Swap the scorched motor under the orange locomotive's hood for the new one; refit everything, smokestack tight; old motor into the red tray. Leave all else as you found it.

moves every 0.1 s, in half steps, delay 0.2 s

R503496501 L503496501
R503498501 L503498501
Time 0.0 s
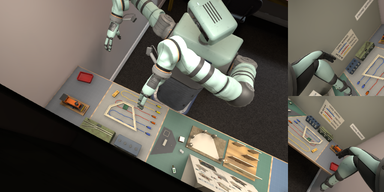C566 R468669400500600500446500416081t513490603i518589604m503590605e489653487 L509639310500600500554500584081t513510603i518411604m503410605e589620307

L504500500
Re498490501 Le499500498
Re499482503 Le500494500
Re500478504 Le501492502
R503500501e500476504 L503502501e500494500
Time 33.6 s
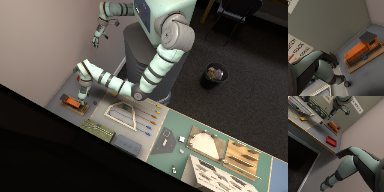C566 R441704433500600500435500424081t513490603i518589604m503590605e506683496 L422710334501600500531499595040t513487605i518434605m504435606e500672330

L438512488501518502500
L468534493501510502500e475476499
L487542497e487490502
L499538498t500497500i500503500m500503500
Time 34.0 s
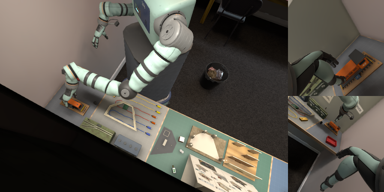C566 R441703433500600500435500424081t513490603i518589604m503590605e507683496 L408713332501600500543500590039t513486605i518435605m504435606e489663329

L503528501t500492500i500508500m500509500
L502516499t500488500i500512500m500512500
L502506499t500496499i500502499m500501499
Lt501492498i500503499m500501499
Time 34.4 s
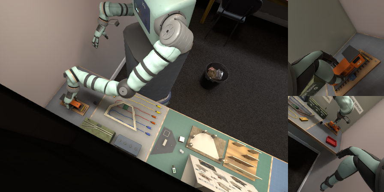C566 R441703433500600500435500424081t513490603i518589604m503590605e507683496 L407720331500600500543500590026t513481605i518442606m504443606e489663330

Lt501486496i500506498m500502498
L502498499t501484496i500509498m500504499
Lt501484496i499509498m500506499
hold
hold
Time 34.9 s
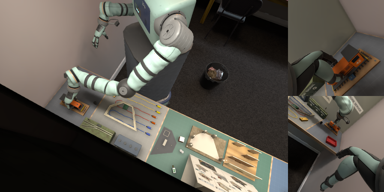C566 R441703433500600500435500424081t513490603i518589604m503590605e507683496 L407720332500600500543500590023t512479604i517444605m503443605e489663330

Lm500505498
hold
L502496499
L502490499
L502480499
L502466499
L503454501
L503448501
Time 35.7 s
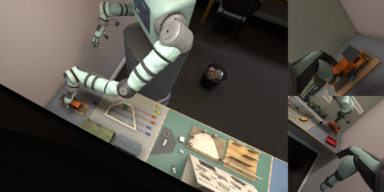C566 R441703433500600500435500424081t513490603i518589604m503590605e507683496 L407716331500600500543500590023t513479604i517443605m503443605e489663329

L504448505
L515454517e505502496
L528464531e514512502
L547482550e528530515
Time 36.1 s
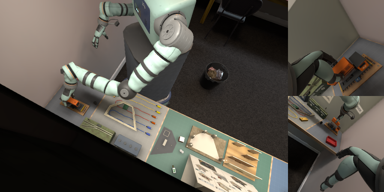C566 R441703433500600500435500424081t513490603i518589604m503590605e507683496 L408707332500600500543500590023t513479604i517443605m503443605e490663328

L564498567
L570506575
L574508577
L575508579e547548555
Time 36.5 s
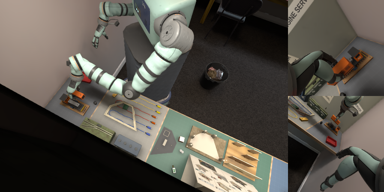C566 R441703433500600500435500424081t513490603i518589604m503590605e507683496 L419704344499600500543500590023t513479604i517443605m503443605e498672334

L571512577e547540555
L558532563e540530541
L543552548e528516517
L524566526e513504494
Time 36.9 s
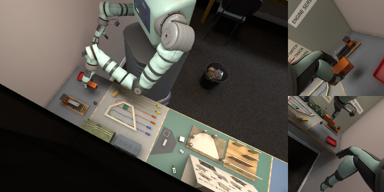C566 R441703433500600500435500424081t513490603i518589604m503590605e507683496 L435707361499600500543500590023t513479604i517443605m503443605e508681344

L510570506e499494480
L502558499
L501540497
L503526501
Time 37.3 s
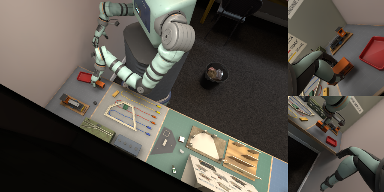C566 R441704433500600500435500424081t513490603i518589604m503590605e507683496 L439722365500600499543501590023t513479604i517443605m503443605e509681342

L503514501
L502506499
L502500499
hold
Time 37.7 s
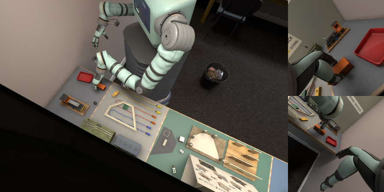C566 R441703433500600500435500424081t513490603i518589604m503590605e507683496 L439728365500600500543500590023t513479604i517443605m503443605e509681341

hold
Lt500492498i500504499m500503499
L502500499t500501500i500501500m500501500
Li500499500m500499500
Lt500501500i500498500m500498500
Lt500501500i500497500m500497500
L503494501t500502500i500497500m500497500
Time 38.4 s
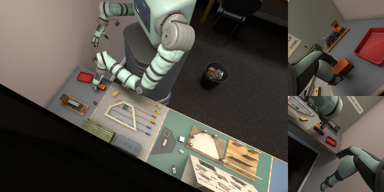C566 R441704433500600500435500424081t513490603i518589604m503590605e507683496 L439728365500600500543500590026t512481604i517442605m503442605e509681341

L503486501t500506500i500495500m500494500
L502476499t500505500
L502460499
L499446498e501502506
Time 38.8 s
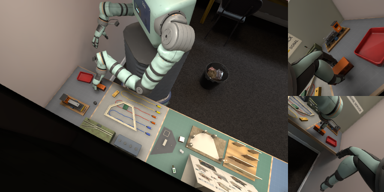C566 R441703433500600500435500424081t513490603i518589604m503590605e507683496 L439726365500600500543500590036t512485604i517437605m503436605e510681342

L487434486i501499500e490498503
L472430471t500499500i501500500m500501500e481492498
L452450448e465478475
L435476427i500501500e452460452
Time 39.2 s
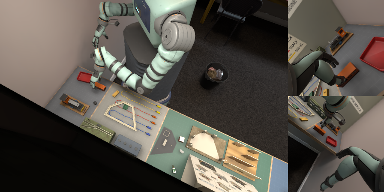C566 R441704433500600500435500424081t513490603i518589604m503590605e507683496 L436713362500600500543500590038t512486604i518436605m503435605e508681342

L429486419e449452447
L427486420e451448450
L430488421e452446457
L434492425t500497500i500503500m500503500
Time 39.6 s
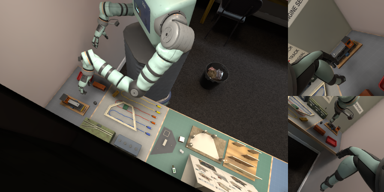C566 R441704433500600500435500424081t513490603i518589604m503590605e507683496 L420709345501600500543500590036t512485604i518437605m503436605e497671332

L449506441i500502500m500501500
L465524461t501491499i500505500m500503500
L484536481t500499500i500501500m500501500
L497538495t500494499i500504499m500503499
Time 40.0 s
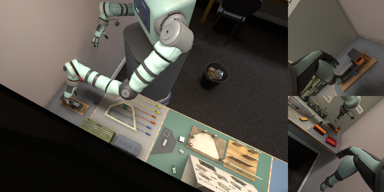C566 R441703433500600500435500424081t513490603i518589604m503590605e507683496 L409710333501600500543500590032t512483604i518439605m503438605e489662328

L503528501t500500501i500502500m500502500
L503518501t500497500i500504500m500504500
Lt500497501m500504501
Lt500496500i500504500m500504500
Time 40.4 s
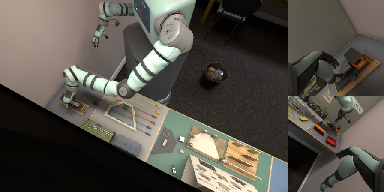C566 R441703433500600500435500424081t513490603i518589604m503590605e507683496 L408718331500600500543500590024t513478604i518443605m503441605e488663329

Lt500501500i500504500m500505500
L502498499i500504500m500505500
Li500504500m500505500
Li500499500m500505500
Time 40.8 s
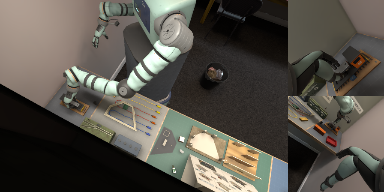C566 R441703433500600500435500424081t513490603i518589604m503590605e507683496 L407719331500600500543500590019t513478605i518446605m503446605e489663329

Lt500496499i500501499m500501499
Lt501489498i500505499m500502499
Lt501483496i499509498m501504498
Lt501483495i499510497m501505498
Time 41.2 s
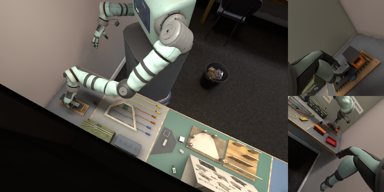C566 R441703433500600500435500424081t513490603i518589604m503590605e507683496 L407719331500600500543500590018t513479604i518448605m503448605e489663329

Lt501483495i499511496m500507497
hold
hold
L503490501
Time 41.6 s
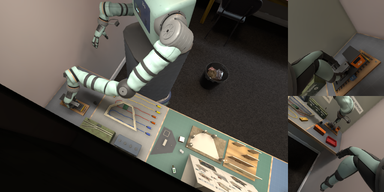C566 R441703433500600500435500424081t513490603i518589604m503590605e507683496 L407719331500600500543500590015t513476604i517449605m503448605e489663329

L503480501
L502468499
L503460501e499492489
L509456509e502494490
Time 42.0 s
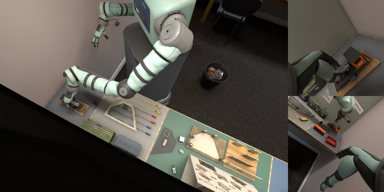C566 R441703433500600500435500424081t513490603i518589604m503590605e507683496 L407715331500600500543500590015t513476604i517449605m503449605e489663329

L516458519
L531476536
L545498556
L555508567
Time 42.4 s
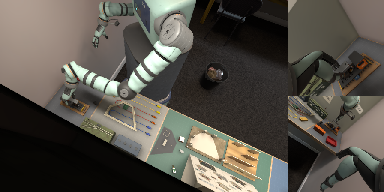C566 R441703433500600500435500424081t513490603i518589604m503590605e507683496 L410708334500600500543500590015t513476604i517449605m503449605e491664328

L559516571e533540531
L545538556
L528558535
L514564515
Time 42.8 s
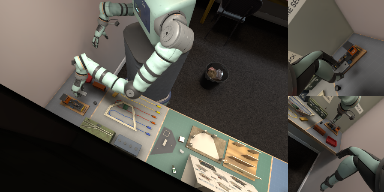C566 R441703433500600500435500424081t513490603i518589604m503590605e507683496 L422711349499600500543500590015t513476604i517449605m503449605e498672334

L504560505
L503548501e495496498
L503532501
L502520499
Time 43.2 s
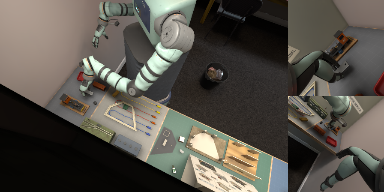C566 R441704433500600500435500424081t513490603i518589604m503590605e507683496 L424727352500600500543500590015t513476604i517449605m503449605e499673335

L502512499
L502504499
hold
hold
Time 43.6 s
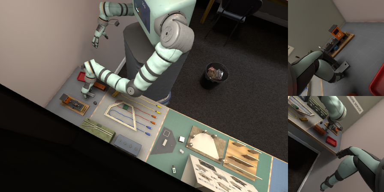C566 R441703433500600500435500424081t513490603i518589604m503590605e507683496 L424731352500600500543500590015t513476604i517449605m503449605e498673336

L502498499t500492498i500506498m501503499
L502500499t500499500i500501500m500501500
Lt500501500i500499500m500499500
Lt500501500i500498500m500498500
L501498502t500502500i500497500m500497500
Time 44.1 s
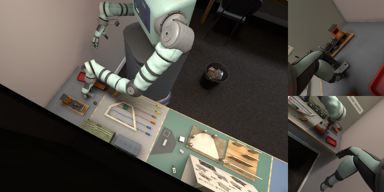C566 R441703433500600500435500424081t513490603i518589604m503590605e507683496 L424731352500600500543500590017t512478605i517449605m503448605e498673336

L501496502t500503500i500497500m500497500
L502488499t500507500i500491500m500492500
L502478499t500505500i500493500
L503464501t500502500
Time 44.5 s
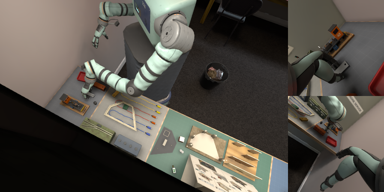C566 R441704433500600500435500424081t513490603i518589604m503590605e507683496 L424730352500600500543500590025t512481605i517444605m503444605e498673336

L502448499
L498430496e498496492
L491420487i500499500
L472436460
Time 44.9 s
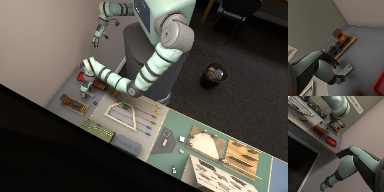C566 R441703433500600500435500424081t513490603i518589604m503590605e507683496 L424721351500600500543500590032t512483605i517439605m503439605e499673334

L454458433
L444474418
L446488422e465450464
L463518447
